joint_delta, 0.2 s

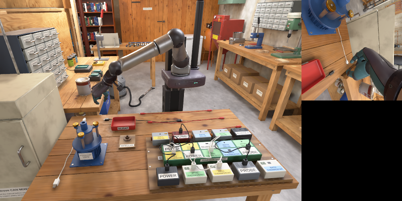R joints 26 58 -53 77 23 35 -11, 316 -560 196, -48 -4 -87, 37 -92 -16, 14, tips 15 27 124, 15 68 126, 6 43 74, -10 40 66, -21 39 59. Torso joints 773. Base. Camera 1284 -422 670, -88 14 -45, 16 99 -1

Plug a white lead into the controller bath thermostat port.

R562581463413484507541501t500500500i500500500m500500500r500500500l500500500 B500500500
